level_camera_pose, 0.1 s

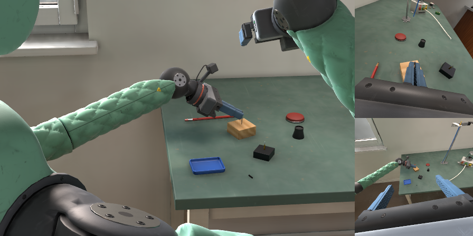R 179 330 1017, -2 49 87, 98 -15 11, 110. L 175 734 1523, 87 49 7, 8 0 -100, 3. Camera 798, 0 44 90, 100 0 0
R545583504498549587598485511110 L544684631587549507508500400003

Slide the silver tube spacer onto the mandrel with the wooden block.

L544684631587549507508500400000
